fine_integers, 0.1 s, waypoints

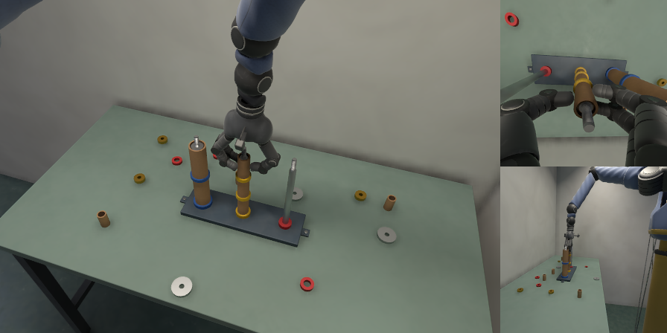R 149 -798 203, 6 3 -100, 87 49 7, 27, tips 0 -27 157, 15 22 160, -15 24 160. Base. Camera -330 -358 859, 51 -49 -71, -68 -74 2
14931,-79789,20325,15599,26808,851,2703,0,-2653,15663,1517,2232,15974,-1517,2368,16005,0,0,0

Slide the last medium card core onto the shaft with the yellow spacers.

14975,-79694,22304,15600,26812,846,3010,0,-2703,15687,1517,2476,15974,-1517,2586,16006,-14,7,-11
